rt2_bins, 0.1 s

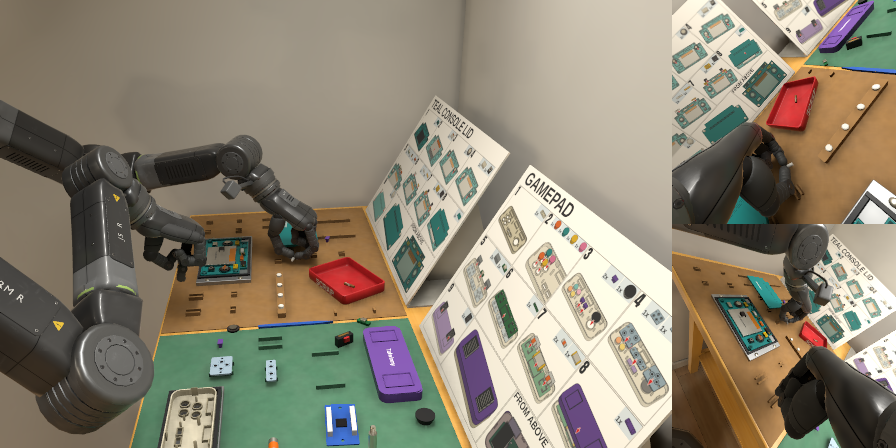R 356 11 65, 0 0 -100, 98 22 0, 0, tips 21 44 80, 17 47 124, 6 43 74, -10 40 66, -22 38 60. L 579 99 8, 0 0 -100, -84 55 0, 0, tips 18 -37 106, 19 -52 108, 7 -45 63, -10 -42 56, -22 -42 51. Base. Camera 279 -889 538, 33 85 -41, 93 -36 -1

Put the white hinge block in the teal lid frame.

0 128 128 128 128 128 128 255 128 128 128 128 128 128 128 128 128 128 128 128 128 128 128 129 127 127 128 128 141 255 128 128 128 128 128 128 128 128 128 128 128 128 128 128 128 128 128 128
